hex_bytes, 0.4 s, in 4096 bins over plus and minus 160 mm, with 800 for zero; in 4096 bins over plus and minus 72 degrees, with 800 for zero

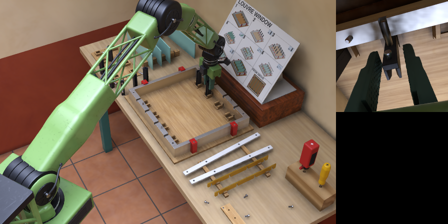R 177 1436 1682, 0 100 0, 49 0 -87, 30. Base. Camera 1493, 0 69 73, 100 1 0

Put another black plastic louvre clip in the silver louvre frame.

7DD7D66A28017FF7D5B54800800800
